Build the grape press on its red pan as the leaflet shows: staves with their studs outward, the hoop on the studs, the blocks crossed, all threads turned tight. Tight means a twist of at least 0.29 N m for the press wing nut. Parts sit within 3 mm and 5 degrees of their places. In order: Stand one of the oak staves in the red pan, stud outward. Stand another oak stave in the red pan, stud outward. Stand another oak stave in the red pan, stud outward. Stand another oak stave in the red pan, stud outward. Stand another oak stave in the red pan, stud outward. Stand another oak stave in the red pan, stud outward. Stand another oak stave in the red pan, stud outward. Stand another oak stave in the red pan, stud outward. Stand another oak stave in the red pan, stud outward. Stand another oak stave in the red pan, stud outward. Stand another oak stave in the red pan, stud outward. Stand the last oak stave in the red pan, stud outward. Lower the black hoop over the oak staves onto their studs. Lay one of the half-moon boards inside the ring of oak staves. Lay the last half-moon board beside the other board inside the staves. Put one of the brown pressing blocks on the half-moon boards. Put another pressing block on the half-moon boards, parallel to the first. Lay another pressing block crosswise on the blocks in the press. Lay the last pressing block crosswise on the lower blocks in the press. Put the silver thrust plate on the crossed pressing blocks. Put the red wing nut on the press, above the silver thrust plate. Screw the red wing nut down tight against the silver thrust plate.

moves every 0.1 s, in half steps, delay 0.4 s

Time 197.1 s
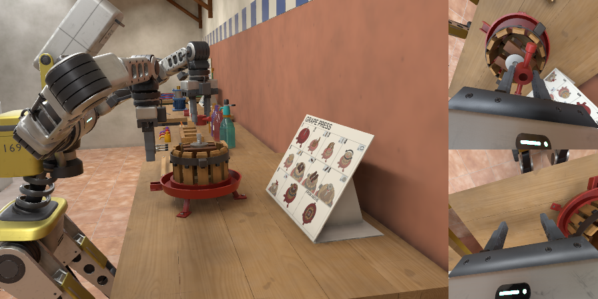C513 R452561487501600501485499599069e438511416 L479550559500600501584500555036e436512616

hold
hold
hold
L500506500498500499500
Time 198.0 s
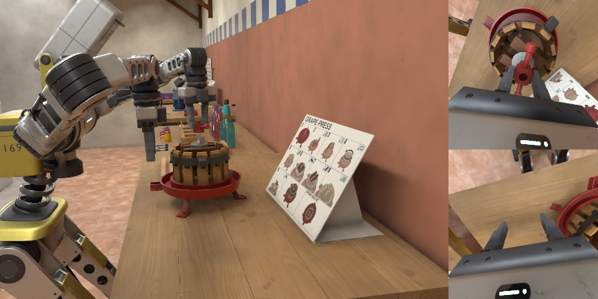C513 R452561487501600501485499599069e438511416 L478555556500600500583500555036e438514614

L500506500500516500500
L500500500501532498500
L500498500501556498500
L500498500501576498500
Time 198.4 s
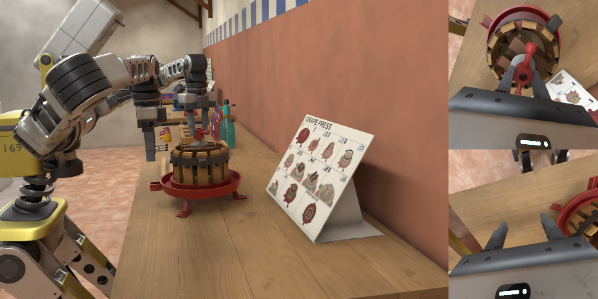C513 R452561487501600501485499599069e438511416 L478560556500600500583500555036e438516615

L500498500500594497500e503506500
L500498500500606497500
L500498500500610497500
L498498499500612497500
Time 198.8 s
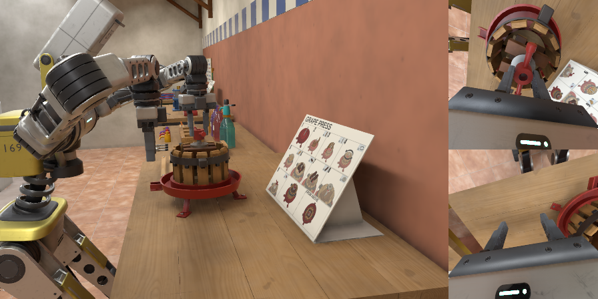C513 R452561487501600501485499599069e438511416 L478560555500600500597500526036e439517615

L497498500500612497500
L497498500500610497500
L497498500500598497500e500506503
L497498500498580499500e495488503
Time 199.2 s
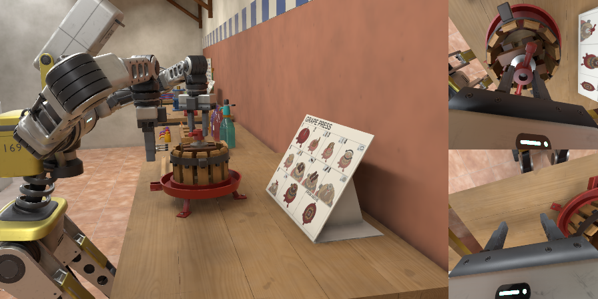C513 R452561487501600501485499599069e438511416 L478561555500600500592500460036e440520615

L497498500498556499500
L497498500498536499500
L497498500498518499500e497498503
hold
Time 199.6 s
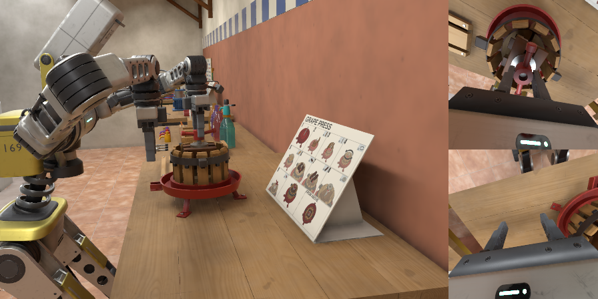C513 R452561487501600501485499599069e438511416 L478561555500600500529500404036e440523615

hold
L500498500
hold
hold
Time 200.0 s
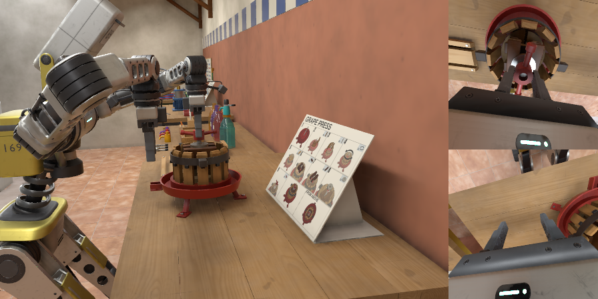C513 R452561487501600501485499599069e438511416 L478561555500600500506500400036e440522615

hold
L499498502500500500527
L497500503499500502540
L487500515499498502540
L475502526499494502530
L461502535500490500500
L450502539500486500500
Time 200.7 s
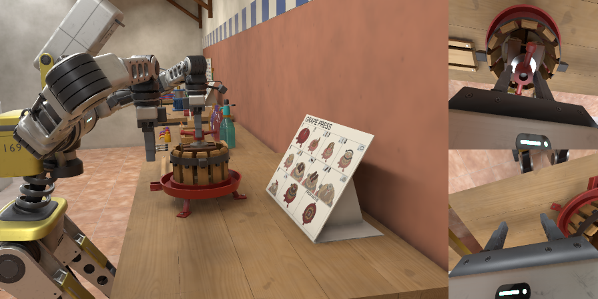C513 R452561487501600501485499599069e438511416 L478561556500600500506500400044e440521615

L450500554500482500500
L461500569500478500500
L494502573500476503500
L532502565500476503500
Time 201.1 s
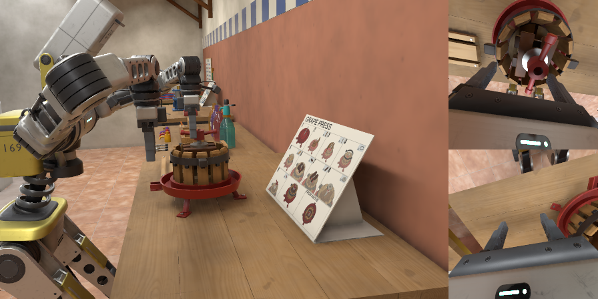C513 R452561487501600501485499599069e438511416 L471561562500600499512500401104e436522621

L560502534502476501500
L571502499500476500500
L560502459500476500500e542486452
L539502431501476498500
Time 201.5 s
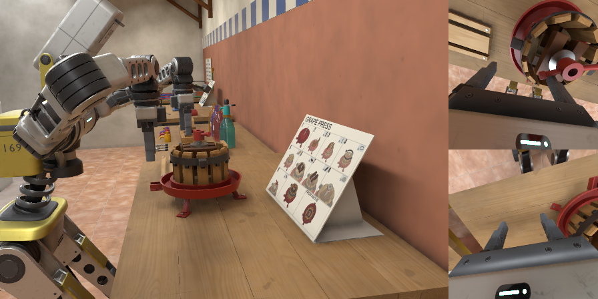C513 R452561487501600501485499599069e438511416 L466561575500600499528499404104e427524632

L502500416501476498500
L467500415500476500500
L432500438498478499500
L410502467498478499500
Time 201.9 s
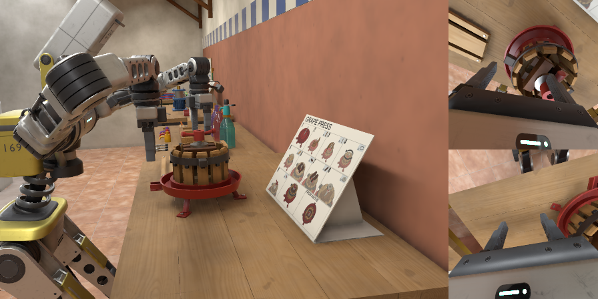C513 R452561487501600501485499599069e438511416 L479561573499600499544500410103e432524627

L411502510500476500500
L427502544499476502500
L459502565499478502500e446504559
L494500576500478503500
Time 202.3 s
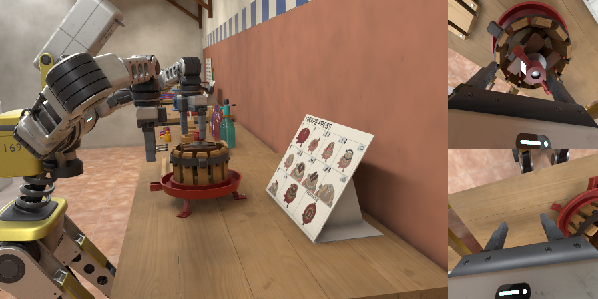C513 R452561487501600501485499599069e438511416 L470562558500600499559499419104e437521620

L535500561500476503500
L564502535502476501500
L573502493500476500500
L567502457500476500500
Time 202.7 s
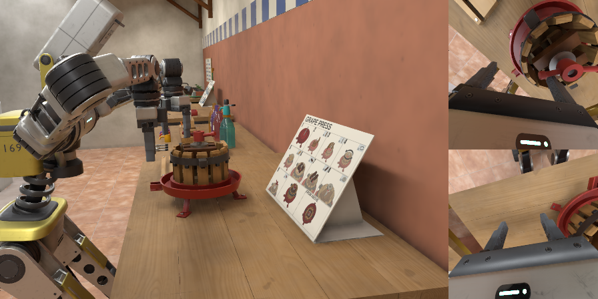C513 R452561487501600501485499599069e438511416 L458562567501600499573499431104e428521630

L543502426500476500500
L511502408501478498500
L469500412501478498500e527476452
L438500430500476500500
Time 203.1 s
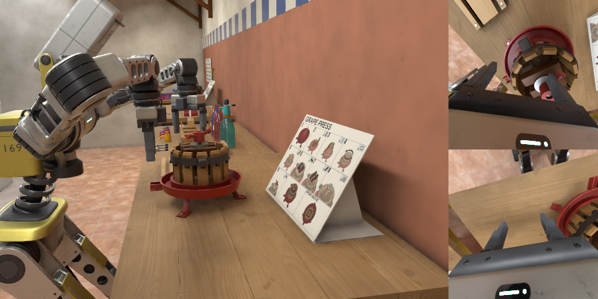C513 R452561487501600501485499599069e438511416 L470562571499600499584500445104e428522630

L418500468498476499500
L414502504498478499500
L434500539499478502500
L463500563499476502500
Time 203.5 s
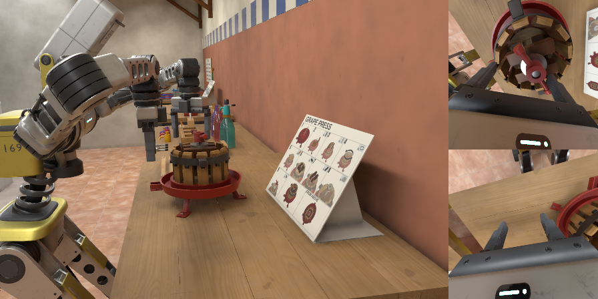C513 R452561487501600501485499599069e438511416 L470562553500600500592500461104e437519618

L505502569500476500500
L538502560502476501500
L567502529502476501500e504502498
L582502495500476500500e528494469
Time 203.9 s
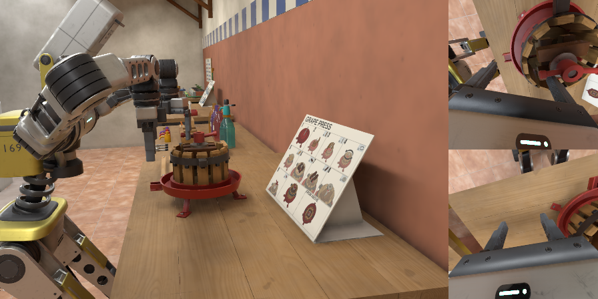C513 R452561487501600501485499599069e438511416 L455563556500600499597499478104e433517623

L574502455500476500500e547488440
L554502425500476500500
L514500408501478498500
L479500407500478497500
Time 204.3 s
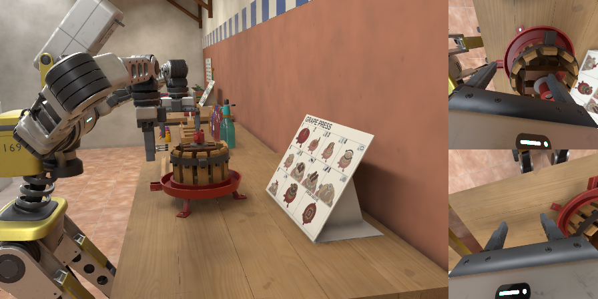C513 R452561487501600501485499599069e438511416 L464563565500600499600500495103e428519629

L444500430498476499500
L425500461498476499500
L425500503498478499500
L437502538499478502500
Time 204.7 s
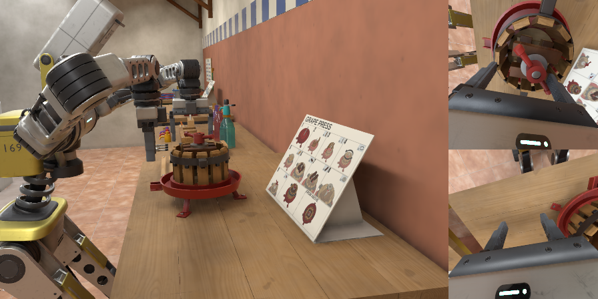C513 R452561487501600501485499599069e438511416 L472563550500600500599500513104e438516615

L470502564499476502500
L506502570499476502500
L545502558502476501500e480506530
L571502536502476501500e500500500
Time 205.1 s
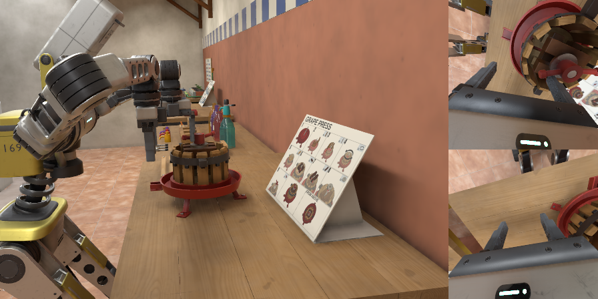C513 R452561487501600501485499599069e438511416 L459564543501600499596499528104e438513613

L577502504502478501500
L568502478500482500500
L546502463501490498500
L531500463501496498476
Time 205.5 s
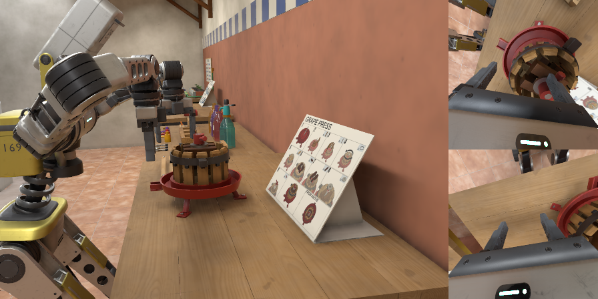C513 R452561487501600501485499599069e438511416 L461564557500600499589500546103e431515624

L524500478
L519500493498504499460
L513500516498524499500
L505500528500542500500
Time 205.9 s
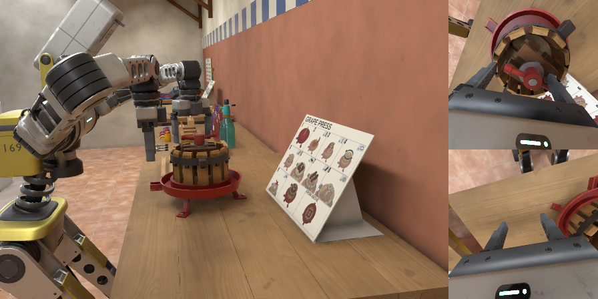C513 R452561487501600501485499599069e438511416 L473564553500600500583500556104e437515617

L505500525500530500500
L502500510500512500500
hold
hold
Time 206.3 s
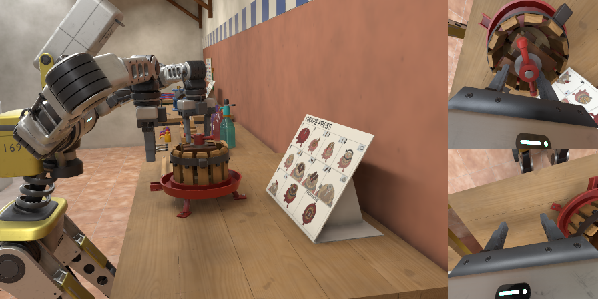C513 R452561487501600501485499599069e438511416 L477564553500600499589500546056e439515614

L500500500500514500500
L502500501503530500500
L502500501503536500500
L500500500500538500500
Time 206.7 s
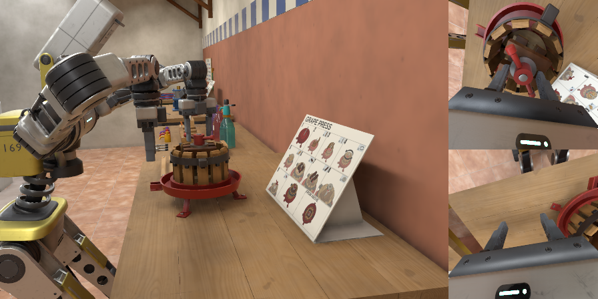C513 R452561487501600501485499599069e438511416 L477564556500600499593500537056e438517616

L500500500500538500500
L500500500500536500500
L498500499500536500500
L500500500500536500500
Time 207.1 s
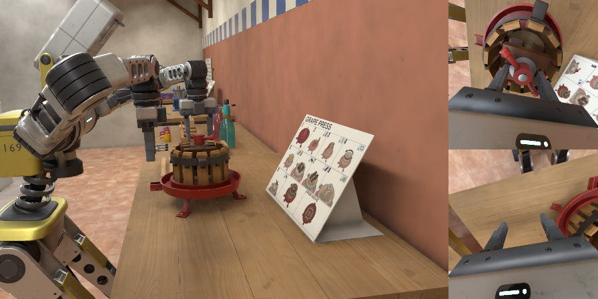C513 R452561487501600501485499599069e438511416 L478564556500600500599500517056e438517616

L502500501500538500500
L502500501500538500500
L500500500500536500500
L500500500500536500500
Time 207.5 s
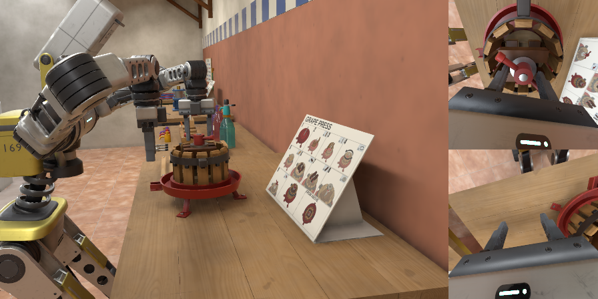C513 R452561487501600501485499599069e438511416 L477564556500600500599500489056e439519616

L500500500500536500500e499500502
L502500501500536500500
L502500501500538500500
L502500501500538500500
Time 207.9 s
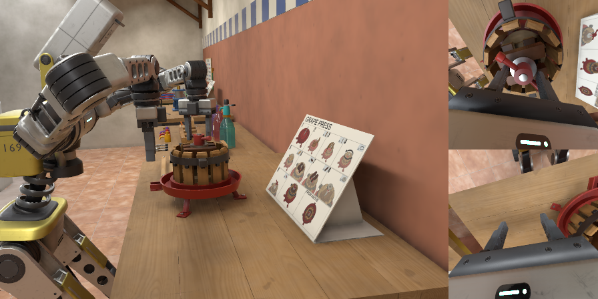C513 R452561487501600501485499599069e438511416 L478564556500600500593500462056e439520616

L500500500500538500500
L500500500500536500500
L500500500500528500500
L500500500500496500500
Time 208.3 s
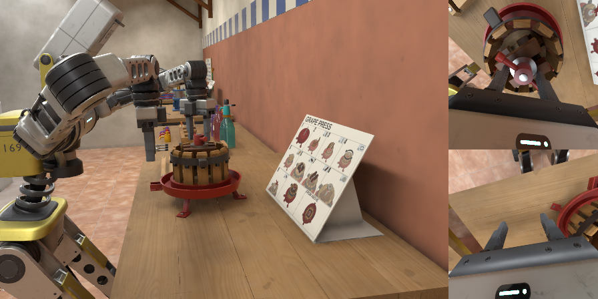C513 R452561487501600501485499599069e438511416 L478564556500600500581500441057e439521616

hold
hold
hold
L500500500500500500500
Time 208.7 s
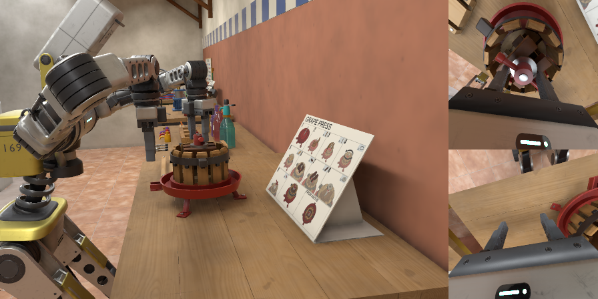C513 R452561487501600501485499599069e438511416 L478564556500600500566500424056e440522616

L500498500500500500514
L500488500
L500472500
L496450505
L494434513
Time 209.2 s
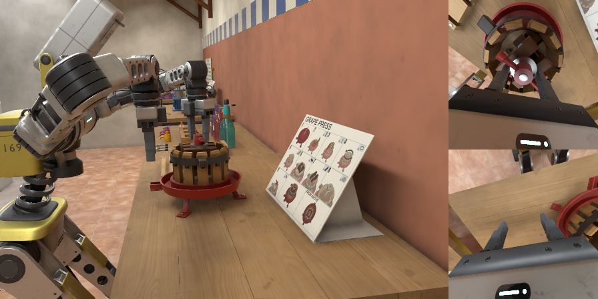C513 R452561487501600501485499599069e438511416 L478564556500600500569500428056e440522616

L483434543e464454525
L467446574e439450551
L456464596e427468569
L454482605
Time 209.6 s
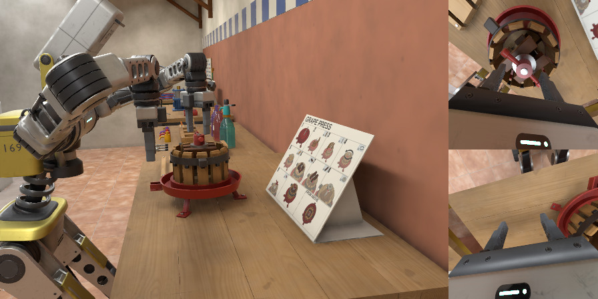C513 R452561487501600501485499599069e438511416 L477556556500600500569500428070e439519615

L453496609
L452502611
L450506610
L450510610e417534556
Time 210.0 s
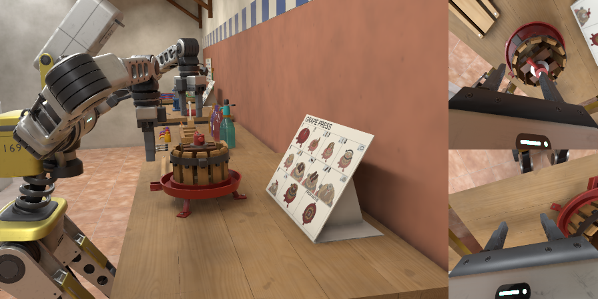C513 R452561487501600501485499599069e438511416 L470546573500600499569499428070e428511625

L452518611e415536549
L454524608
L459534593
L467542574
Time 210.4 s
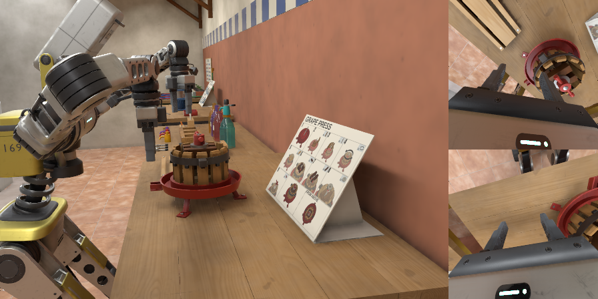C513 R452561487501600501485499599069e438511416 L459547596500600499569499428070e411517640

L479542547
L488540527
L495528512
L499518504
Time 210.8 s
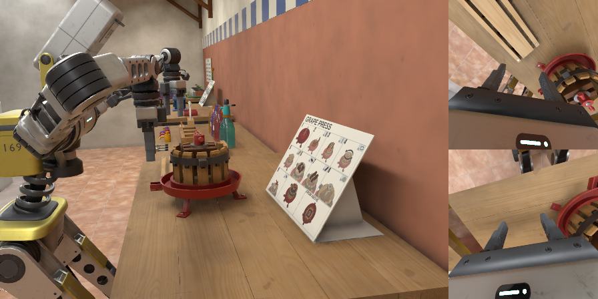C513 R452561487501600501485499599069e438511416 L450553618500600499569499428070e394526650

hold
hold
hold
hold
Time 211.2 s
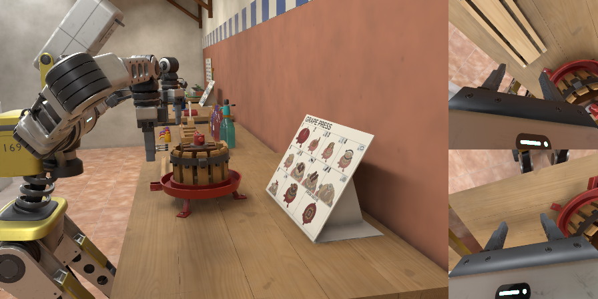C513 R452561487501600501485499599069e438511416 L447560623500600499569500428070e387531652

hold
hold
hold
hold
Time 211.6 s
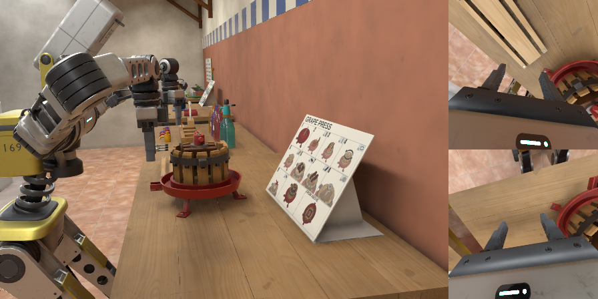C513 R452561487501600501485499599069e438511416 L447561623500600500569500428070e386532652

hold
hold
hold
hold
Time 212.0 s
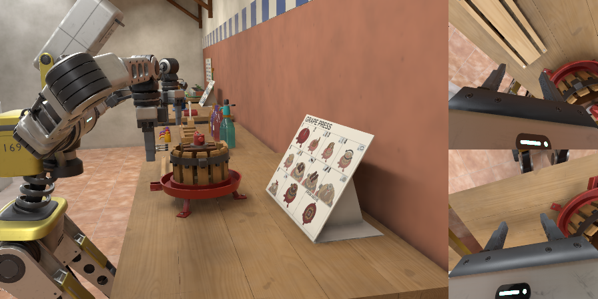C513 R452561487501600501485499599069e438511416 L447561623500600500569500428070e386532652

done
